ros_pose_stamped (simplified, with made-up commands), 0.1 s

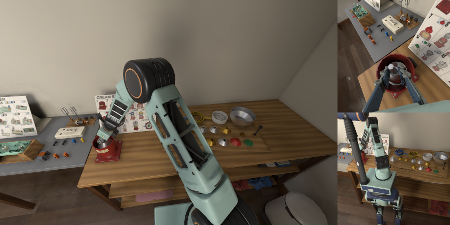R 484 478 146, 22 55 -81, 93 -38 0, 27. Base. Camera 3 126 760, 74 -8 -67, -11 -99 0
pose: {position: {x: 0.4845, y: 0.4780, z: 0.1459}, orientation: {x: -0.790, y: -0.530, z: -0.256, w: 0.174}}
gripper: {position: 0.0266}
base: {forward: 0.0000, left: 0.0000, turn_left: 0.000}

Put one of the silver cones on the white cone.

pose: {position: {x: 0.4845, y: 0.4780, z: 0.1459}, orientation: {x: -0.790, y: -0.530, z: -0.255, w: 0.174}}
gripper: {position: 0.0210}
base: {forward: -0.0002, left: -0.0001, turn_left: 0.000}
